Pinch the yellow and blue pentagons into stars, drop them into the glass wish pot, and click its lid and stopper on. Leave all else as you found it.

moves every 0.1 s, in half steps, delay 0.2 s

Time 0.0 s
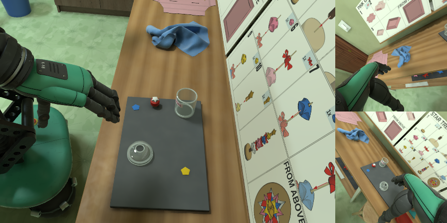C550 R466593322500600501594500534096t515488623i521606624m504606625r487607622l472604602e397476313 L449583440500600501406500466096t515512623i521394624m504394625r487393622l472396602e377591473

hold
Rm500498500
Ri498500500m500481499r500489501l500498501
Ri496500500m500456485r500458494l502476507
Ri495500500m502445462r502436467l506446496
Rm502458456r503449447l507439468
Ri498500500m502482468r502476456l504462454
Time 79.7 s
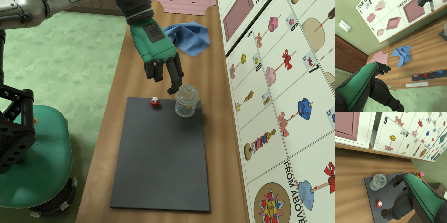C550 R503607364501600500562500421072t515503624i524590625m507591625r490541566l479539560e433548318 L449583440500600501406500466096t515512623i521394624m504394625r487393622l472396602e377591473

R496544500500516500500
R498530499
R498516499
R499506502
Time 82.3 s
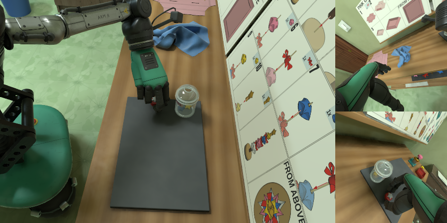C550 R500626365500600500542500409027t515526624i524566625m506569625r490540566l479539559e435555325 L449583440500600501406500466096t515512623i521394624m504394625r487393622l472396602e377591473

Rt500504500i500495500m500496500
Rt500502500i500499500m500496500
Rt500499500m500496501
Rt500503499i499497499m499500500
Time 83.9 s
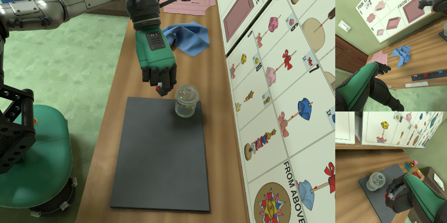C550 R505610363500600500542500409014t514531624i524559625m506562625r490541559l479540553e437550324 L449583440500600501406500466096t515512623i521394624m504394625r487393622l472396602e377591473

R543484490t503517495m500492497
R526494494i498491497r500501499l500501500
R512500497r499502499
Rm499492497
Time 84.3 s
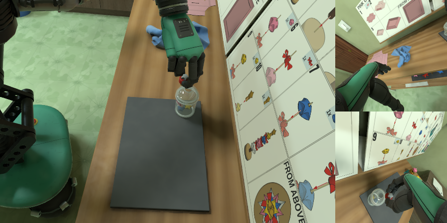C550 R518602361500600500542500409014t515531624i525559625m506562625r490542556l478541551e440546330 L449583440500600501406500466096t515512623i521394624m504394625r487393622l472396602e376590473

hold
hold
hold
R504508506
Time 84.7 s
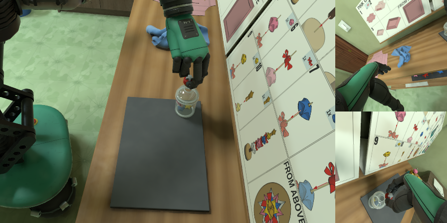C550 R519602360500600500542500409014t515532624i525559626m506562625r489543556l478542551e440546331 L449583440500600501406500466096t515512623i521394624m504394625r487393622l472396602e376590473

R507514509
R505518509
R503516503
R500514500
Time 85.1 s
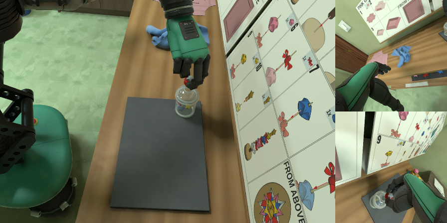C550 R520603361500600500542500409014t515532624i524559626m506562625r489543556l478542551e441547333 L449583440500600501406500466096t515512623i521394624m504394625r487393622l472396602e376590473

R500510500
R500510500
R500508500
R500506500
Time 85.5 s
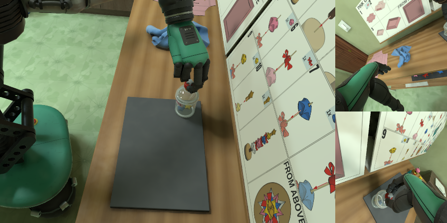C550 R520606362500600500542500409014t515532624i524559626m506562625r489543556l478542551e441548334 L449583440500600501406500466096t515512623i521394624m504394625r487393622l472396602e376590473

hold
hold
hold
R498504499
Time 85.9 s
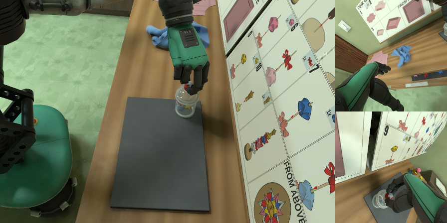C550 R520608362500600500542500409014t515532624i524559626m506562625r489543556l478542551e441548334 L449583440500600501406500466096t515512623i521394624m504394625r487393622l472396602e376590473

R498508499
R500510500
R500510500
R500510500
R500512500
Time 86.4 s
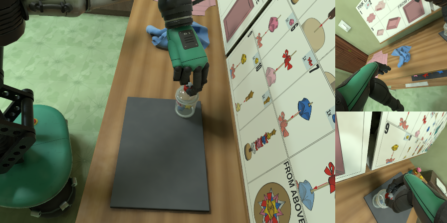C550 R520609362501600500542500409014t515532624i524559626m506562625r489543556l478542551e441549334 L449583440500600501406500466096t515512623i521394624m504394625r487393622l472396602e376590473

hold
hold
R498508499
R498504499
R500498500
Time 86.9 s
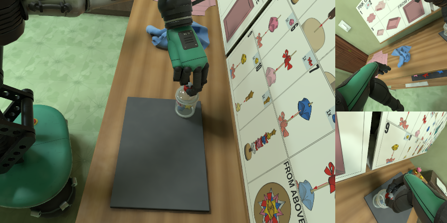C550 R520609362501600500542500409014t515532624i524559625m506562625r489543556l478542551e441549334 L448583440500600501406500466096t515512623i521394624m504394625r487393622l472396602e376590473

R500492500
R500492500t501516495i497490497
R500492500
hold
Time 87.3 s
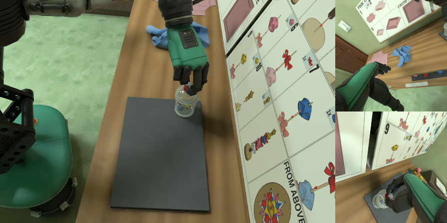C550 R520608362500600500542500409014t515532624i524559626m506562625r489543556l478542551e441549334 L449583440500600501406500466096t515512623i521394624m504394625r487393622l472396602e376590473

hold
hold
R500504500
R500510500
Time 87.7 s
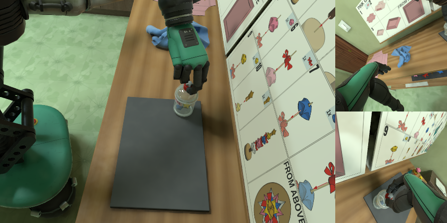C550 R520608362500600500542500409014t514532624i523559626m506562625r489543556l478542551e441549334 L449583440500600501406500466096t515512623i521394624m504394625r487393622l472396602e377590473

hold
hold
hold
hold
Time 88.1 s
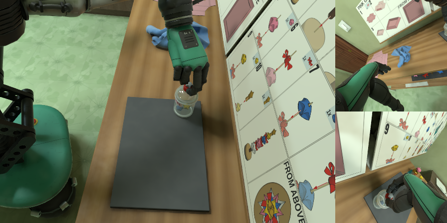C550 R520608362500600500542500409014t514532624i523559626m506562625r489543556l478542551e441549334 L449583440500600501406500466096t515512623i521394624m504394625r487393622l472396602e376590473

Rt501508498i499495498m500496498
R500502500t501500500i500500501m500499500
R500500500t500499500i500501500m500501500
R500498500t500499500i500502500m500502500
R500490500t500499500i500502499m500503500
R496472498t500498500i500503500m500503500
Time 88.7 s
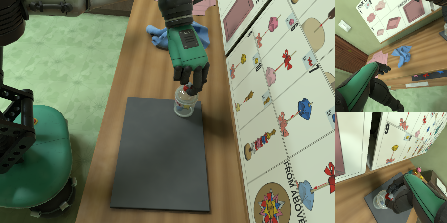C550 R520608362500600500542500409017t514529625i523560626m506563625r489543556l478542551e441549334 L449583440500600501406500466096t515512623i521394624m504394625r487393622l472396602e376590473

R485434500t501492500i500511500m500508500r500498504l501498502e502472479
R467406501t501487500i500515500m500513500r500499503l500499503e496462464
R432414502t501484500i500518499m500517500r500498507l501498506e484470445
R404442501t500483500i500518499m501518500r500500504e474484437
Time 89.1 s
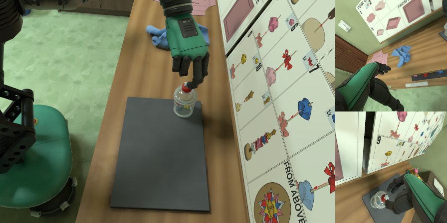C550 R518599362501600500542500409028t514525625i523567626m506569625r490542558l478541552e441546332 L449583440500600501406500466096t515512623i521394624m504394625r487393622l472396602e377590473

R407474500t500487500i500514500r500500504l500500503e473494445
R428492500i500508500r500500502l500500502
R460500503r500500502
hold
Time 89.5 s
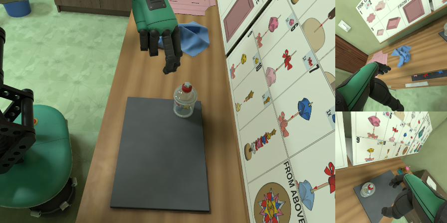C550 R501589362501600500542499409067t515506625i524588626m506589625r490542563l478540557e436542320 L449583440500600501406500466096t515512623i521394624m504394625r487393622l472396602e376590473

Rr500499501l501500501
Rr500499501
hold
Rr500499501
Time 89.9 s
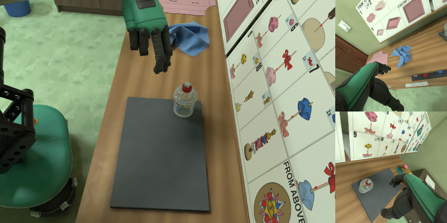C550 R498589362500600500542500409070t515504625i524589625m507589625r490541565l479539559e435542318 L449583440500600501406500466096t515512623i521394624m504394625r487393622l472396602e377590473

hold
hold
hold
hold
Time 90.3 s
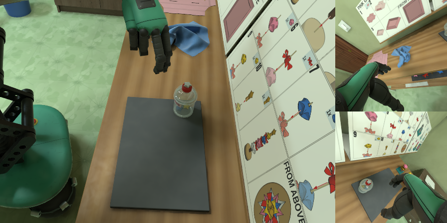C550 R498589362500600500542500409070t515504625i524589625m507589625r490540566l479539559e435542318 L449583440500600501406500466096t515512623i521394624m504394625r487393622l472396602e377590473

hold
hold
hold
hold
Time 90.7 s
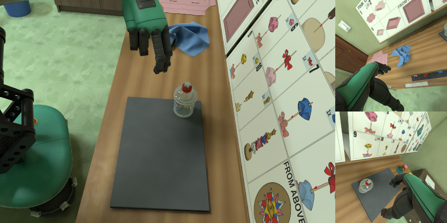C550 R498589362500600500542500409070t515504625i524589625m507589625r490540566l479539559e435542318 L449583440500600501406500466096t515512623i521394624m504394625r487393622l472396602e377590473

done
